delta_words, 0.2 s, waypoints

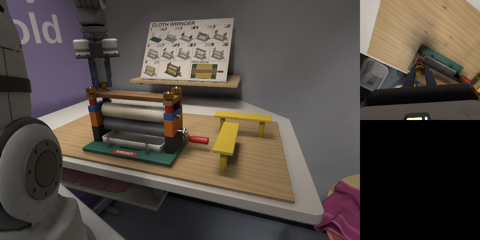R -229 114 604, 1 100 0, 97 -1 24, 24. Camera 299, -1 36 93, 100 2 0

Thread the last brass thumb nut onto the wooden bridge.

R away 1 ccw 3 open 15
